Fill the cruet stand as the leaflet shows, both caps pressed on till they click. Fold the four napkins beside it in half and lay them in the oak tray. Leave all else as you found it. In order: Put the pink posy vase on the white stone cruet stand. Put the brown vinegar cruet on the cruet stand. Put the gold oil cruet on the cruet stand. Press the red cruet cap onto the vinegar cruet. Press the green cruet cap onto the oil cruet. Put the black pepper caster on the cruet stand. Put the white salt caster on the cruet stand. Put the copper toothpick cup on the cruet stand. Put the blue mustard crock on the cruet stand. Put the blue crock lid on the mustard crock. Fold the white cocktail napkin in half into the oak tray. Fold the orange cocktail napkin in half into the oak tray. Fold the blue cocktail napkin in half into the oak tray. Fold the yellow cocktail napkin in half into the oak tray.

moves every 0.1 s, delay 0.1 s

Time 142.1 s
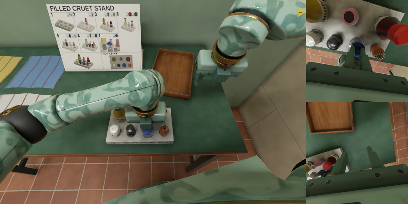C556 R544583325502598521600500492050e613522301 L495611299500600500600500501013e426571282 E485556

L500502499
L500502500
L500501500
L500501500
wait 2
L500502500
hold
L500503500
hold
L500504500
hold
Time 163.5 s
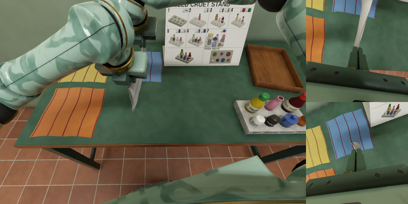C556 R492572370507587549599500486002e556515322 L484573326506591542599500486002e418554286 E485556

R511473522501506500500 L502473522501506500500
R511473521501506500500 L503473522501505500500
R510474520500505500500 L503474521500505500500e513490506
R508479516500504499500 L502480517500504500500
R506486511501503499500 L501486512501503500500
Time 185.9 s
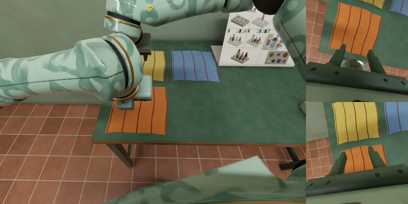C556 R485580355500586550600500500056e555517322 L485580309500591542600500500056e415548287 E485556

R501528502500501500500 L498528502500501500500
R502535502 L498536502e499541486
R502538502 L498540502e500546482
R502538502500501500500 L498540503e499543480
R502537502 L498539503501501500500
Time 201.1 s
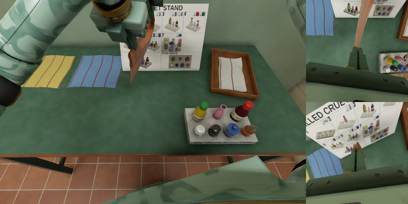C556 R499557383512586549597500475002e553508320 L485558339510591541597500475002e423546290 E485556

B490445499
B490446498
B490446498
B490448499
B491449499
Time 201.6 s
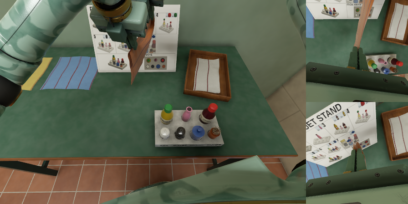C556 R499557383512586549597500475002e554508320 L485558339510591541597500475002e424546290 E485556

B491451499
B491452499
B492455499
B492458499
B492459499
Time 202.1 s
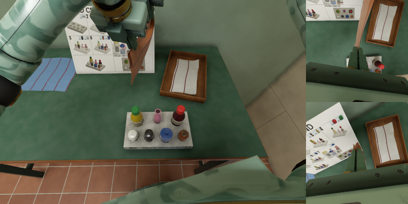C556 R499556383512586549597500475002e553508320 L485558339510591541597500475002e423546290 E485556

B493462499
B494464499
B494467499
B495470499
B495473499
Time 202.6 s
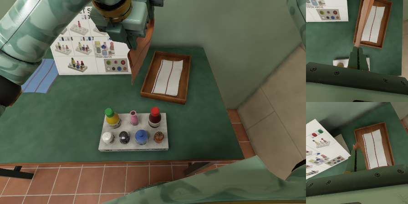C556 R499557383512586549597500475002e554508319 L485558339510591541597500475002e424546290 E485556

B495476500
B496479500
B497482499
B497485499
B498489500
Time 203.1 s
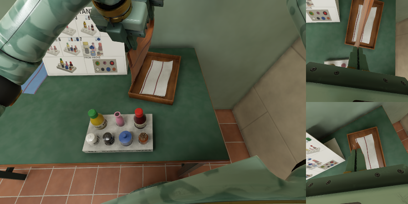C556 R499556383512586549597500475002e554508320 L485558339510591541597500475002e424546290 E485556

B499492500
B499495500
hold
hold
hold
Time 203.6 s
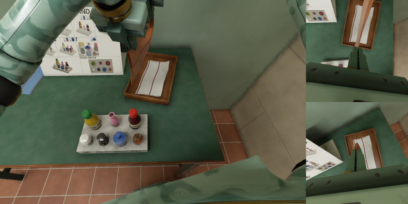C556 R499557383512586549597500475002e554508320 L485558339510591541597500475002e424546290 E485556

hold
hold
hold
hold
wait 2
R499503505501500500500 L499503505
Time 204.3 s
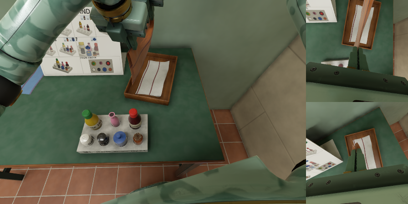C556 R499557383512586549597500475002e554508320 L485558339510591541597500475002e424546290 E485556

R497508512 L497508512
R494514520501499499500 L495514520500499500500
R492518526502499499500 L494518526
R492519528503499500500 L494519527501499500500
R492519528503499500500 L494519527501499500500e514516499
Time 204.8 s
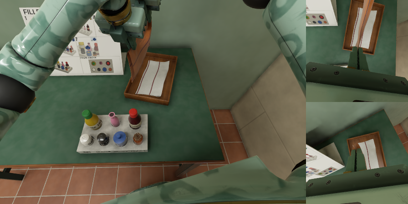C556 R496563393513586550597500476002e547514321 L483565349510591540597500476002e427551290 E485556

R493520526503499500500 L495520526501499500500
R494522522503499500500 L495522522
R496524514503499499500 L497525514
R498527506 L499527506
R499529501502500500500 L500529501
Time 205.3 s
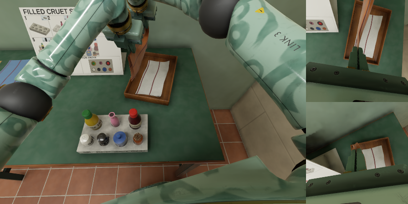C556 R493578404513583554597500478002e533529320 L481579360510591541597500478002e433560288 E485556

R500528499502500500500 L500529499
R500522499 L500523499
R500515499501500500500 L500515499
R500508499 L500507499
L500502499
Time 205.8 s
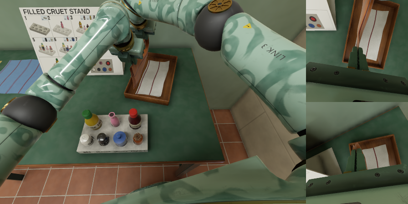C556 R493589404513582556597500478002e533534320 L481590360509591541597500478002e432566286 E485556

hold
hold
hold
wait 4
R500503499 L500503499
R500508499 L500508499
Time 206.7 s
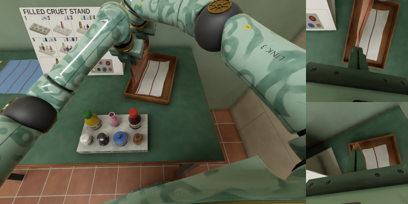C556 R493589404513582556597500478002e533535320 L481590360510590541597500478002e432566285 E485556

R501514500 L500514499
R501518499 L501518499
R503517498 L504517499
R506513498499500500500 L506513498
R509511498 L509511497
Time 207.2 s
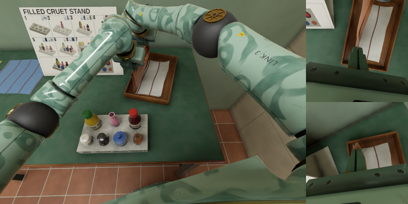C556 R494597404513582556597500478002e534540320 L482599360509591541597500478002e433570283 E485556

R510510497499500501500 L510510497
R511510496 L511510497
R512510497499500500500 L512510496
R512510497498500500500 L512510496
R512511496 L512511496
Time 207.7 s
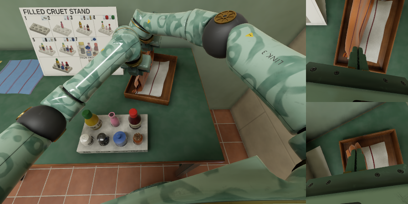C556 R500604403512583554598500478002e541541322 L488605358509591541597500478002e437573283 E485556

R512511496 L512511497
R512510497499500500500 L512510497
R512510497 L512510496
R512511497499500501500 L511511496
R512510497498500501500 L512510497
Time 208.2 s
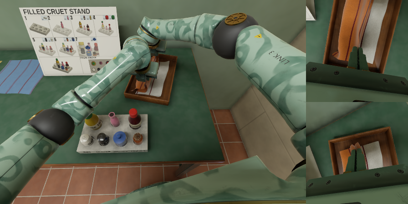C556 R506609401512584553597500478002e547542323 L494610357509591541597500478002e440575282 E485556

R513510497 L513510497
R512510496499500500500 L512511496
R512510496 L512510496
R511510497499500500500 L511509497
R510509497 L510508497
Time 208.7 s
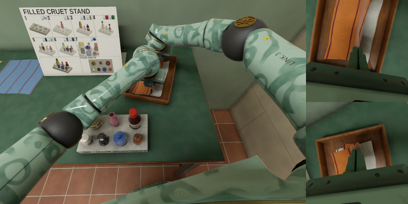C556 R513616400511586551598500478002e554545324 L501617355509591541597500478002e446576281 E485556

R509508497499500500500 L510508497
R510507497 L509507497
R509507497 L509507497
R509507498 L509507497
R508506498499500500500 L507506498
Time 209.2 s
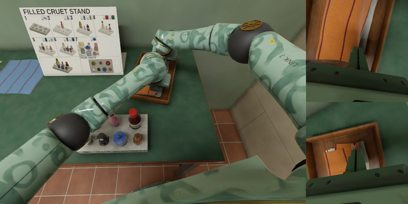C556 R518620399511586550598500478002e558546324 L506621354509591541597500478002e450577280 E485556

R505504498 L505504498
hold
hold
hold
hold
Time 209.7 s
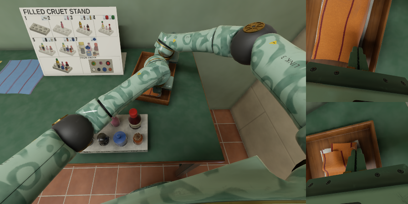C556 R520622398511587549598500478002e560547324 L508623354509591541597500478002e452577280 E485556

R501499500500500500520 L500499500500500500520
hold
hold
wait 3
R501500500 L502500499
R502499499 L503499499
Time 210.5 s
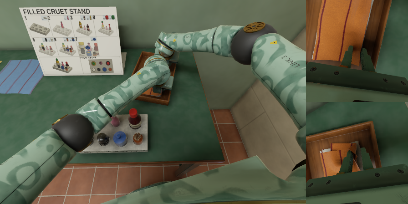C556 R520622398511587549598500478022e560547323 L508623354509591541597500478022e452577280 E485556

R504497498 L504497498
R506495498 L505496498
R506495498 L506495498
R505493499 L505493499
R505491499 L505491498
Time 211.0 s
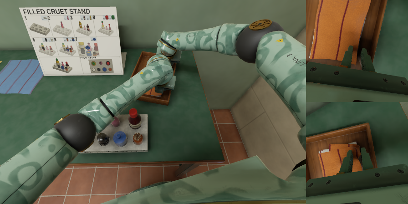C556 R523621397511587549598500478022e564545324 L511622353509591541597500478022e454576280 E485556

R505489498 L505489498
R506488498 L506488498
R505486499500500500511e510494499 L505486498500500500512
R501480498 L501480498
R498475497500501500521 L497475497500500500515
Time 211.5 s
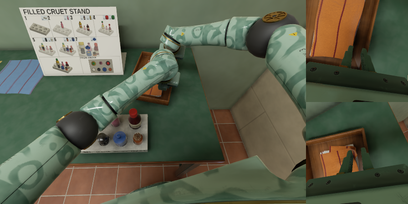C556 R525615397511587549598500478024e567541324 L513616352509591541597500478030e455575281 E485556

R493470496 L492470496
R489466496500500500511 L488466496500500500511e489492506
R487464495 L487464496
R487464495 L488464495
R490471496 L490472496
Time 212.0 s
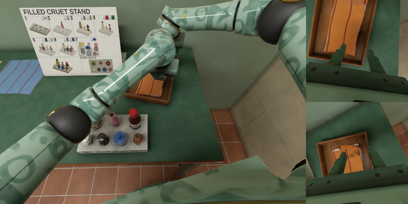C556 R521598395511587549597500478056e568532324 L509599351510590542597500477056e451572283 E485556

R493480498 L493480497
R497490499 L497490498
L499497499
hold
hold
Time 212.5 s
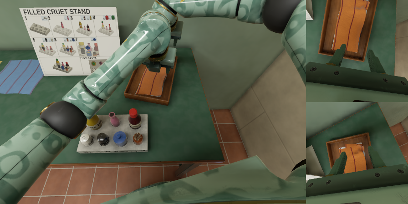C556 R518589394511587549598500478056e567526324 L506590349510590541597500477056e449570284 E485556

R498505501500500500485 L499499498500499500500
R497511503500500500470 L499498496
R495518506 L497496494500499500500
R494523508500500500485 L496495491500498500500
R494526509 L495494488500497500500
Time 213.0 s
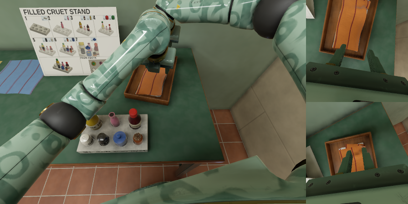C556 R516595396511587548597500478013e564530324 L505589347509590542598500479056e448570284 E485556

R494527508501500500489 L495492487500497500500
R493526508 L495491487500497500500e491497503
R494525508 L495492486499497501500e486491506
R495522506 L494493486499497501500e488493504
R497518503 L495492486500497500500e491495502
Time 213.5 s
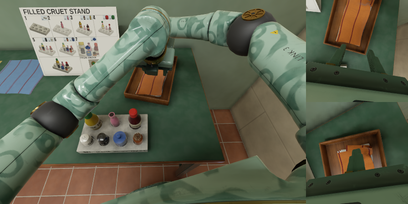C556 R513611401511587549597500477000e553542324 L502584339506591542599500485056e443569285 E485556

R499515501 L495492486500497500500e488491504
R500514500 L495492486499497500500e485486506
R500513500 L495493488499497500500e487487505
R500512500 L496494490
R500509500 L498496492500499500500
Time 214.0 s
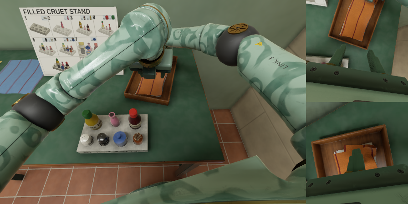C556 R513619402511586549597500478000e550547323 L499581333504591542600500490056e437565287 E485556

R501506500 L499497495500499500500
R500503500
hold
R500499499
L500499499
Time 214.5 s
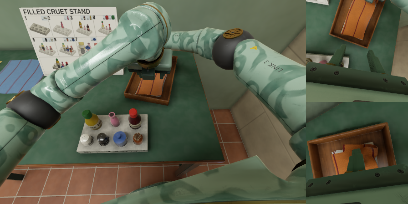C556 R513621402511586549597500478000e549550322 L499580332504591542600500491056e436563287 E485556

hold
hold
R499500500
R499502500
R498504500
R498505500
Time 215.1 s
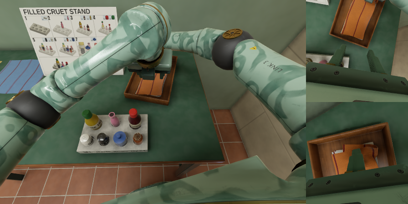C556 R512622402511586549597500478000e548550322 L499580332504591542600500491056e436563287 E485556

R499504500
R499503500 L500500499
hold
hold
hold
